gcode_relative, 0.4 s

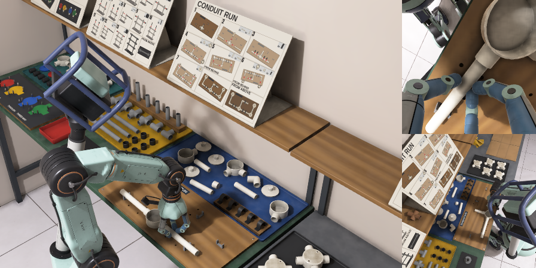R 255 38 34, 1 -1 -100, 90 44 0, 15, tips 0 -20 146, 5 11 143, -9 10 143. Base. Camera -88 -1115 1294, 29 76 -58, 93 -36 0

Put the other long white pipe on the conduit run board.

G91 G1 X0.6 Y0.3 Z0.1 A-0.2 B-0.1 C0.0 S37.3
M100 (thumb) 0.0 -5.6 1.1
M100 (index) 16.3 2.4 3.8
M100 (middle) -12.7 3.4 3.3
